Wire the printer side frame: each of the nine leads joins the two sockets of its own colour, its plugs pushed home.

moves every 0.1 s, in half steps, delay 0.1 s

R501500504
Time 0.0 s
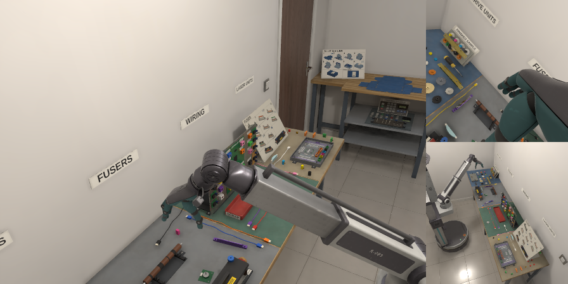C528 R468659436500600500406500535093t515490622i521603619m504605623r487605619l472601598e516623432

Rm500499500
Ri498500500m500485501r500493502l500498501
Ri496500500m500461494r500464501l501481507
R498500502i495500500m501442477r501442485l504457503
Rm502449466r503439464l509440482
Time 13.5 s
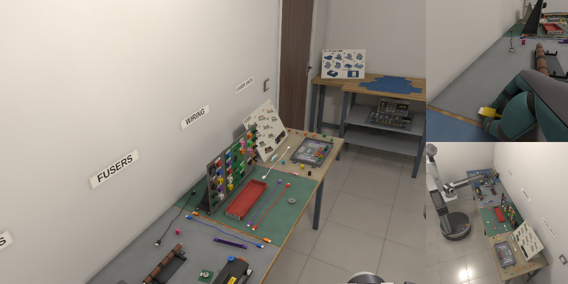C528 R386771462445576534553500585005t516526622i517557621m507536587r491532578l482532570e426732418

Ri499504501
Ri499507502
Ri499504501
Ri500499500
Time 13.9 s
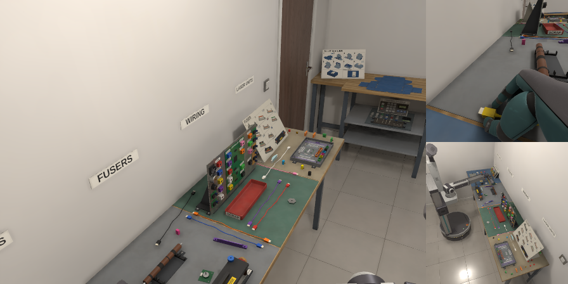C528 R386771462445576534553500585007t516526622i516560622m507536587r491532578l482532570e425732418

Ri501496499
hold
Ri500497499
Ri499500500
Ri499507502
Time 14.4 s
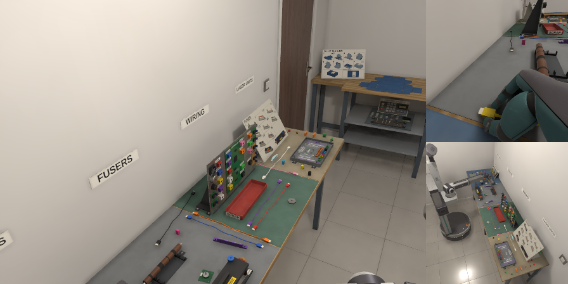C528 R386771462445576534553500585005t516526622i517557621m507536587r491532578l482532570e426732418

hold
Ri500501500
Ri500496499
Ri500497500
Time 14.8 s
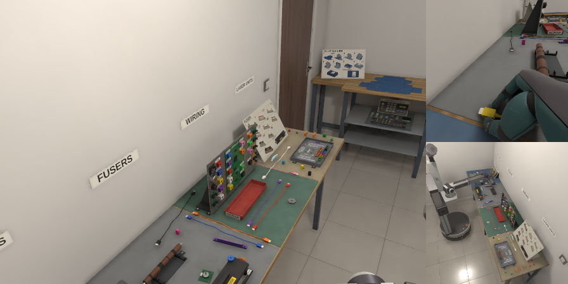C528 R386771462445576534553500585007t516526622i516560622m507536587r491532578l482532570e425732418

Ri500503501
Ri500503501
Ri500499500
Ri500496499
Ri500495499
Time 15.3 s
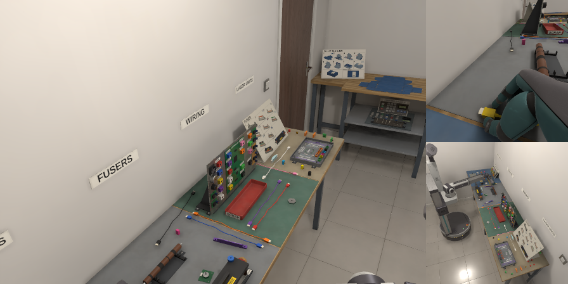C528 R386771462445576534553500585007t516526622i516560622m507536587r491532578l482532570e425732418

hold
Ri500498500
Ri501496499
Rt499506499
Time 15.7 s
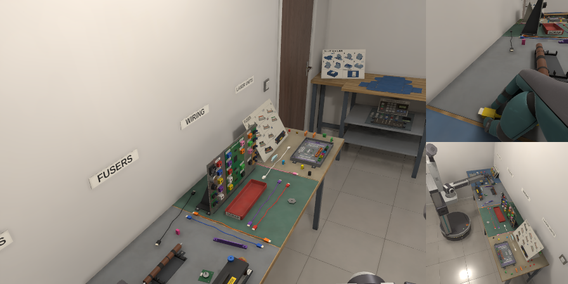C528 R386771462445576534553500585005t516526622i517555621m507536587r491532578l482532570e426732418

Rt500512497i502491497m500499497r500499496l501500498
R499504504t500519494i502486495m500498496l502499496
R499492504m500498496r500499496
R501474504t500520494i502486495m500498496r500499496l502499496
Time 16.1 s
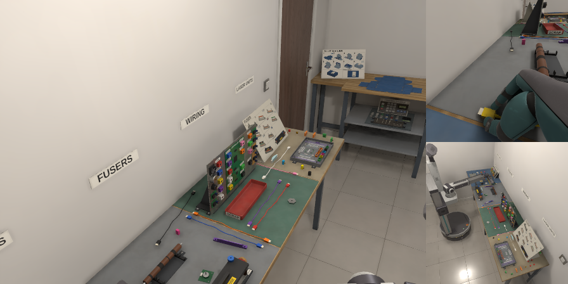C528 R386770462445576534553500585001t515526622i517552620m507534583r491531575l483531567e425732418

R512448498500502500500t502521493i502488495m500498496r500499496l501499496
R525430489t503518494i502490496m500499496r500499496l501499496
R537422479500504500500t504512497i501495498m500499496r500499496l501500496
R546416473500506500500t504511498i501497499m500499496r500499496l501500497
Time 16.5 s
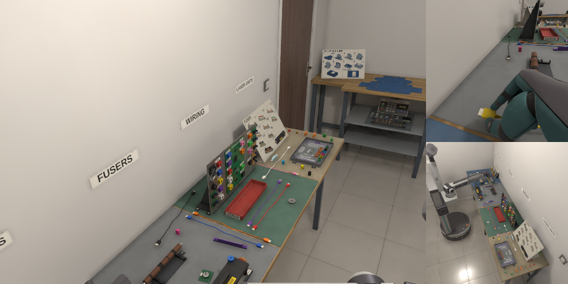C528 R390757460446576535555500584001t514527622i517553620m507533578r491530571l483530562e430720416

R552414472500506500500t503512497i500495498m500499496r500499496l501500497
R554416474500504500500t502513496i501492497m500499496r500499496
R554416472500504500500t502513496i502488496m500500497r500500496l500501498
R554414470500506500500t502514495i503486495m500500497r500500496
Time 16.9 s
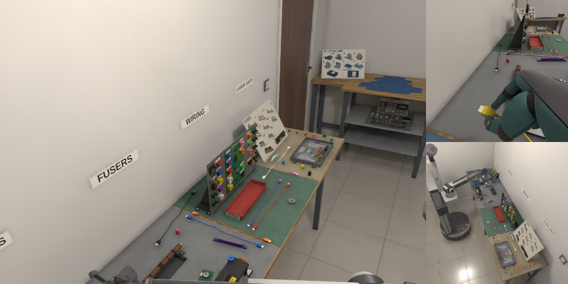C528 R402738453447576537557500582000t516529622i517555621m507532574r492529567l483530558e440703410

R554414472500508500500t502515495i503485494r500500496
R552414472500506500500t502517494i502483493m500501498
R552414472500506500500m500501498r500500497l501500500
R552414472500506498500
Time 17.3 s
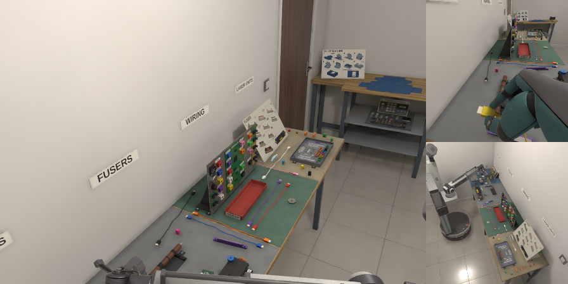C528 R414719446449576539561501579000t515529622i521554621m507532571r492529565l483531557e450687403

R552416472500506498500t504518494
R552416472500506500500
R552414472500506500500
R550416475500506500500
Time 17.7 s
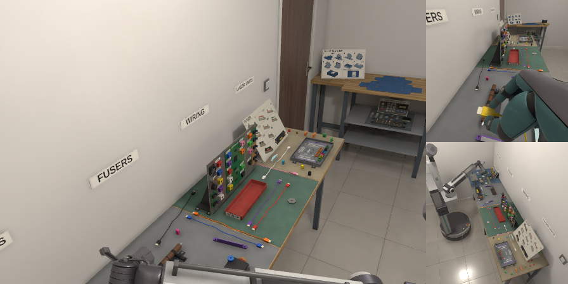C528 R426700440451577541564501577000t516529622i521554621m507533570r492529564l483531556e459671397

R547420477502506500500t505518494
R539424481
R528430487500504500500
R515436493t505518494
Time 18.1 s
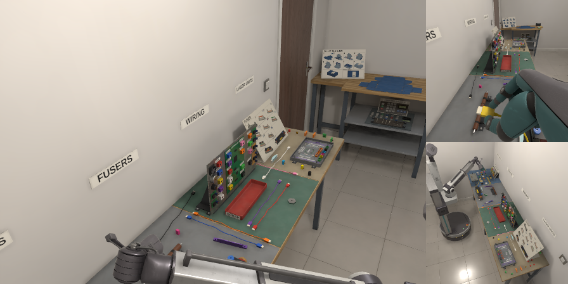C528 R435684435452577543567500575000t517529622i521554621m507533570r492529564l483531556e465657393

R506442499
R500444502t505516495i498486495
R499444504t502510497i497491497m500500499
R504444509t500508498i498493498m500500501
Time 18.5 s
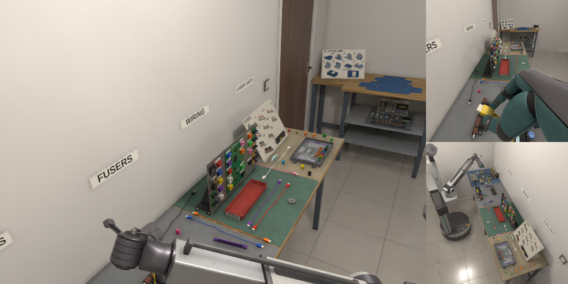C528 R435671434452577543567500574000t520528622i517554620m507533570r492529564l483531556e465646392

R519450529500506500500i501494498r500501499l500500502
R537460550500510500500m500500502
R553470570500512500500t499510497
R561478580500514500500
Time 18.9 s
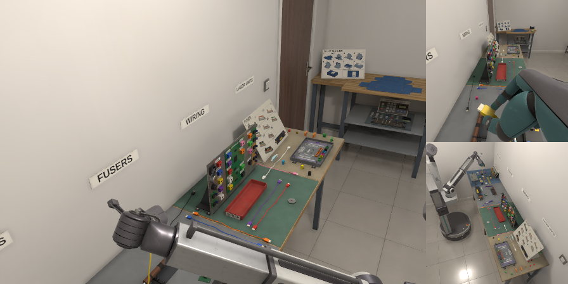C528 R443662443455577545571500570001t518528623i517554621m507533572r492529564l483531557e470638400

R564482584502514500500t500511497l501500502
R566482582502516500500t500512496i501492497l501500501
R566482582500516500500t501514496i502490497m500500499l501500500
R564480582500516500500t501515495i502487495
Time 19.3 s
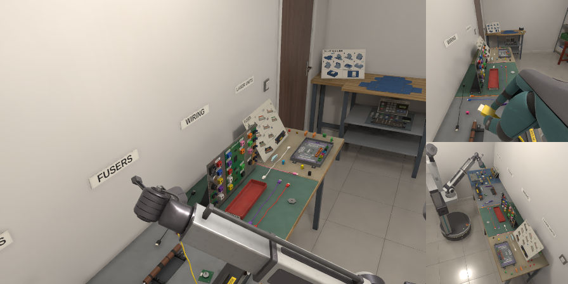C528 R458658461460577550578501562000t517529622i517555621m507533572r492529565l483531557e479635415

R564482584500516500500t501516495i503485495
R564482582502516498500t501517494i503483493m500500499
R561482578502514498500
R556482575500514500500r500499498
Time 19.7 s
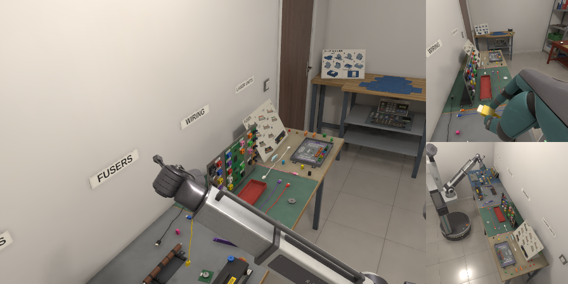C528 R470654476465577554584500554000t517529622i520554621m507533571r492529564l483531557e485633426

R551484570500514500500t503517494
R546486561502512500500
R539488550502510500500
R532490543500508500500t504515495i499487495l501500500
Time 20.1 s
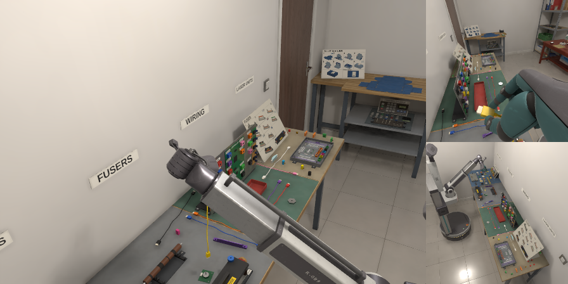C528 R482651490470577557589500546000t516529622i521554621m507533570r492529564l483531557e492630439

R524494534500506500500t504510497i498492497m500500499
R517496525t503508498i498493498m501500500l501500501
R511496518502504500500m500500501r499501500l501500502
R509498515t500508498m500500502
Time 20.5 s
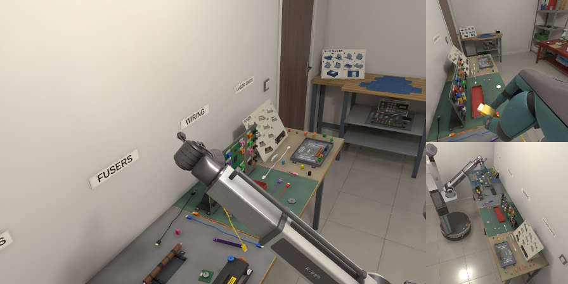C528 R487649497472576558591501543000t518529622i517555621m507533570r492529564l483531557e496628446

R504500509500502498500
R501500504
hold
hold
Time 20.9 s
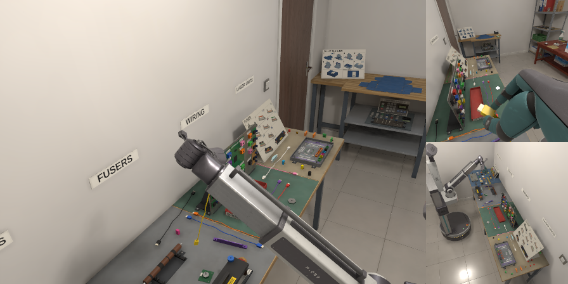C528 R488649498473577558591500542001t518528623i517554621m507533572r492529565l483531557e496628447

hold
hold
R498500500
hold
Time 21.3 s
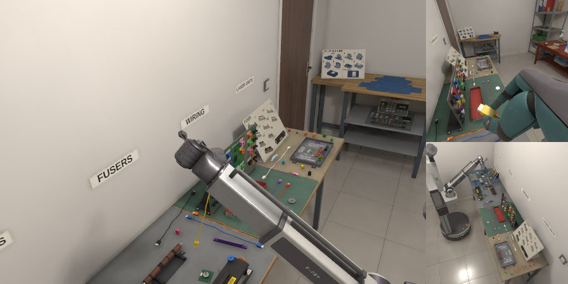C528 R488649498473577558591500542001t518528623i517554621m507533572r492529565l483531557e496628447

hold
hold
hold
hold
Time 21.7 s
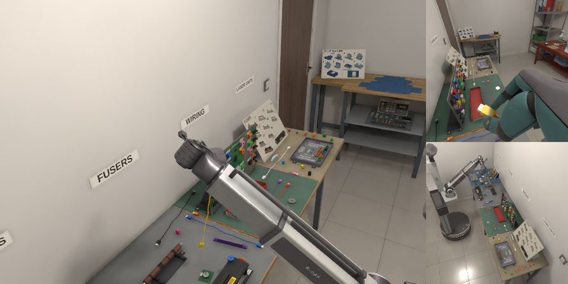C528 R488649498473577558591500542001t518528623i517554621m507533572r492529565l483531557e496628447

hold
hold
hold
hold
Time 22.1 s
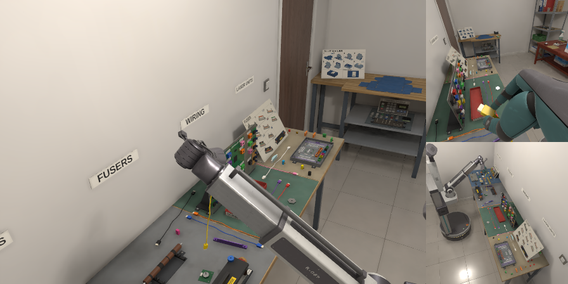C528 R488649498473577558591500542001t518528623i517554621m507533572r492529565l483531557e496628447

hold
hold
Rt499509497m500500501r500500499l501500502
hold
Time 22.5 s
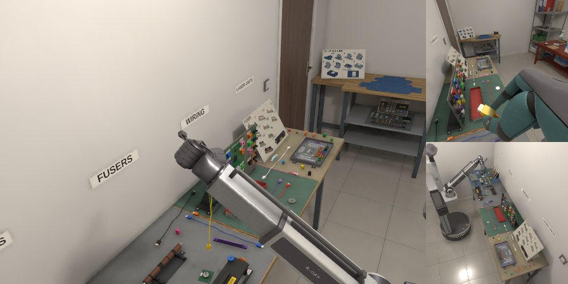C528 R488649498473577558591500542001t518528622i517554621m507533572r492529565l483531558e496628447

hold
hold
hold
hold
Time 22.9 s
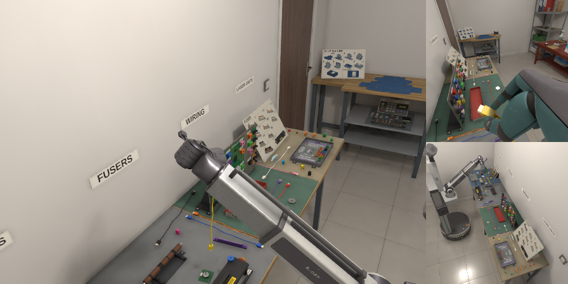C528 R488649498473577558591500542001t516528622i517554621m507533573r492529565l483531558e496628447

hold
hold
hold
hold
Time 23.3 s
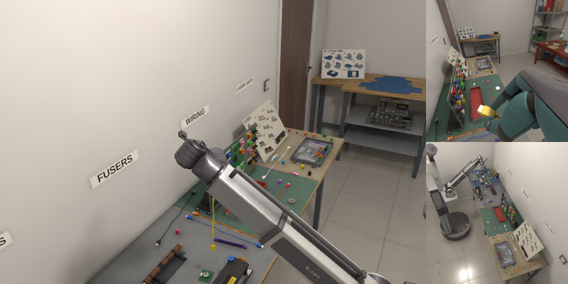C528 R488649498473577558591500542001t516528622i517554621m507533573r492529565l483531558e496628447

B499498500
B495492500
B490484500
R503500506 B486476500
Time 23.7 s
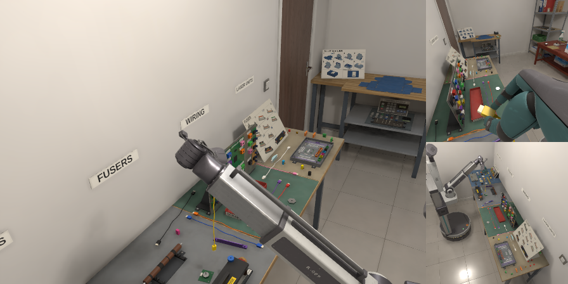C528 R489649499474577559591500542001t516528622i517554621m507533573r492529565l483531558e497628448

B482469499
Rt502510497i501494498 B479463499
B476458500
B473454500
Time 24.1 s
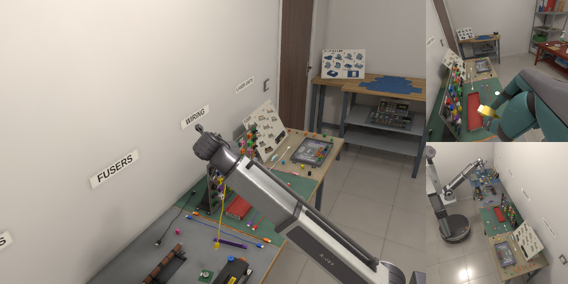C528 R505649512474577559591500542001t517528622i517554621m507533573r492529565l483531558e512628461

B471451499
B470449499
B470449500
B470449500
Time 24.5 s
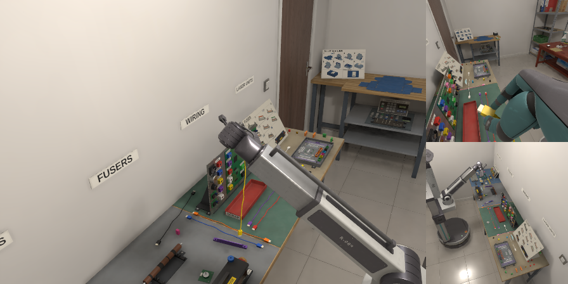C528 R522649526474577559591500541000t517528622i518554621m507533573r492529565l483531558e527628473

B471450500
B473453499
B475457499
B478462500
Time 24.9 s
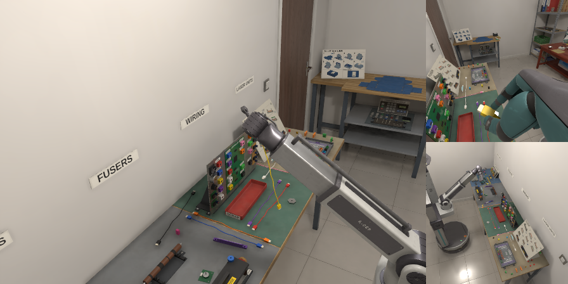C528 R544649544474577558591500541000t517528622i518554621m507533573r492529565l483531558e551628492

B481468500
B485475500
B490482500
B494490500
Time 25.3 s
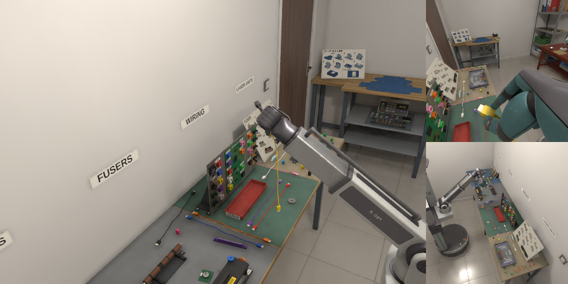C528 R554649552473577558591500541000t517528622i518554621m507533573r492529565l483531558e561628500

hold
hold
hold
hold
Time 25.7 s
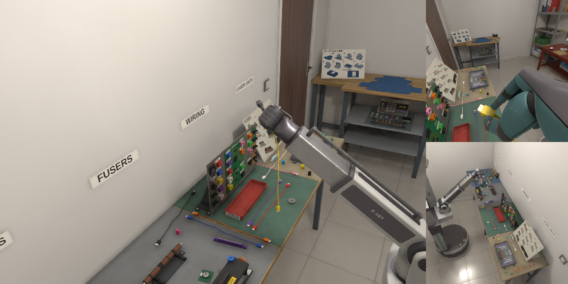C528 R554649552474577559591500541000t517528622i518554621m507533573r492529565l483531558e562628501

hold
hold
hold
R496516503
R496534503
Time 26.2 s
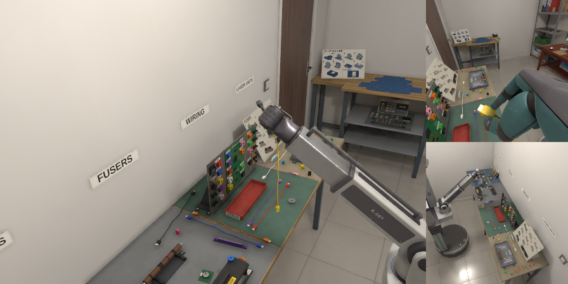C528 R554649552474577559591500541000t517528622i518554621m507533573r492529565l483531558e562629501

R496554503
R494566501
R494566501
R496556503t500510497i500493497
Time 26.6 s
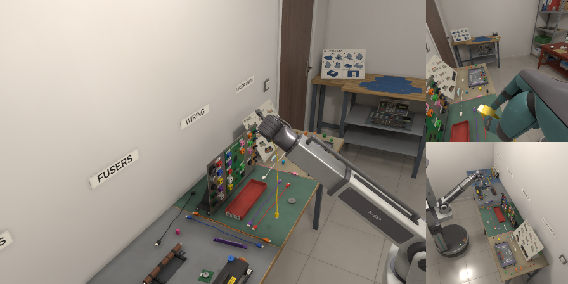C528 R554661552474576559591500541000t517528622i518554621m507533573r492529565l483531558e562641501

R498546502i500494498m500500499l500500501
R498536502t500509498i501493498
R498524500
R498514500t501508498
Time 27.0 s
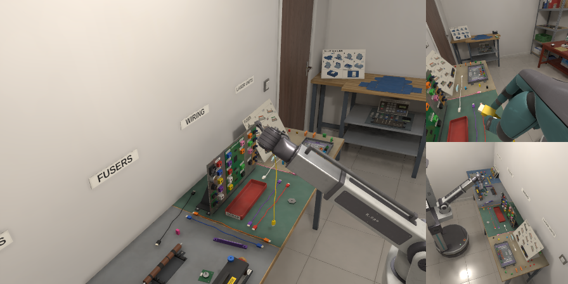C528 R553671553474577559591500541000t517529622i517556621m507533572r492529565l482530558e562648500

Rm500500501l501501501
hold
hold
hold
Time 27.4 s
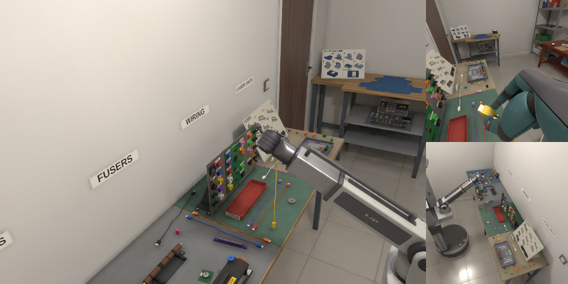C528 R553672552474577559591500541000t517528622i517555621m507533573r492529565l483531558e562648500

hold
R497508507t501510497i501492497m500500499l501500500
R494516509t501511497i501491497
R490520512m500500498r499500498l501500499
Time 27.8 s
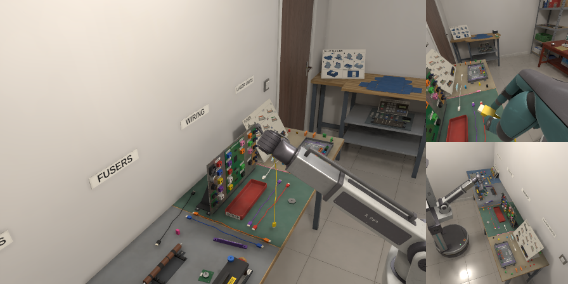C528 R553674553474577559591500541000t517529622i517555621m507533572r492529565l483531558e562650501

R490520512
R490520512t501510497
R491520516m500500499
R490518526
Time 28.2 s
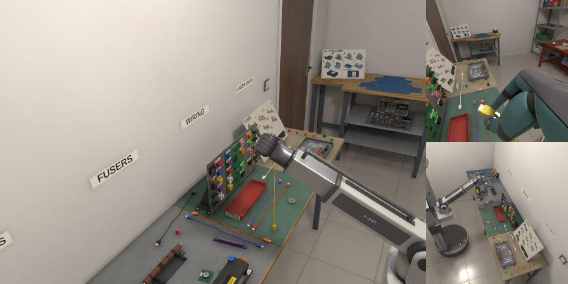C528 R551678556474577559591500541000t517529622i517555621m507533571r492529564l483531557e560653503

R488514537
R488512545500498500500
R489512551
R488516557
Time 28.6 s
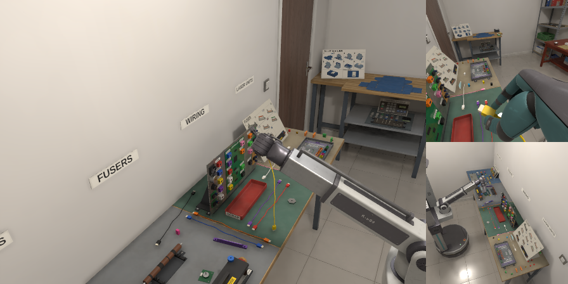C528 R549681565473577558591500542000t517529622i517555621m507533570r492529564l483531557e558656511

R483522564
R481532573t501511497i502489497
R479544575500498500500t501513496i502487496
R477560565500492500500t501515495i503485495
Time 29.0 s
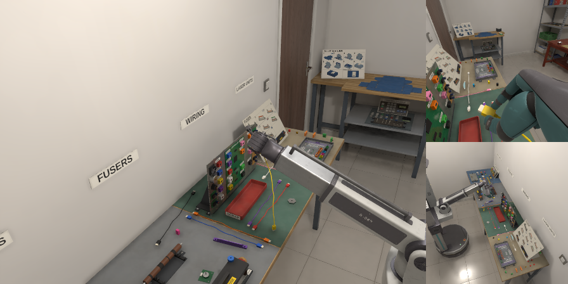C528 R545688580473577558591500542000t517529622i517554621m507533570r492529564l483531557e554661524

R473578554500486500500t502518494i503485494
R471590540500480500500t502521492i503483493
R470598528500474500500t502522492i501481492
R469602522500472502500t503522492
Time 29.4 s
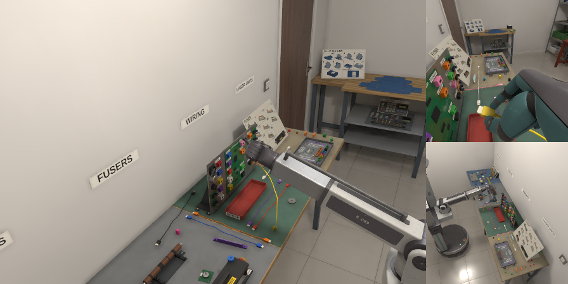C528 R538707589466577554584500554000t516529622i517554621m507533570r492529564l483531557e554677531

R469604522500474502500
R469604522500474500500i503483493
R469604522500472500500
R469602522500472500500
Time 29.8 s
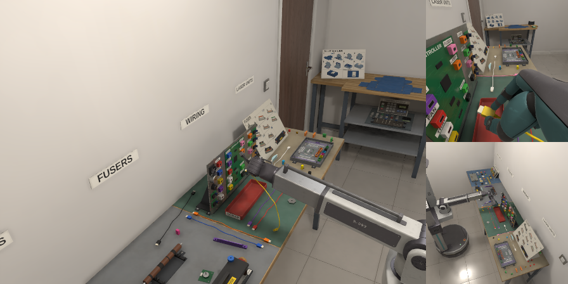C528 R531729594455577546572500570000t516529622i518554620m507533570r492529564l483531557e556696535

R467602522500474500500
R467600522500474500500
R467594522498476500500
R464570525498482500500
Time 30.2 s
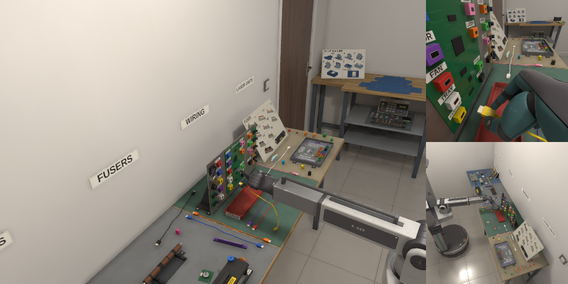C528 R524750599448577537558500582000t516529622i518554620m507533570r492529564l483531557e557714541

R460544526500490500500
R465522521t504523491
R474508515500498500500t504520493i502485494l501500500
Rt504513496i501491497
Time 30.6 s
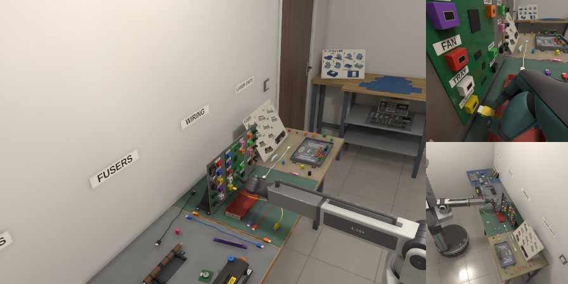C528 R518757603446577535554500584000t516529622i518554621m507533570r492529564l483531557e552719545

R496500501t502511497i500492498
hold
hold
Ri501493498
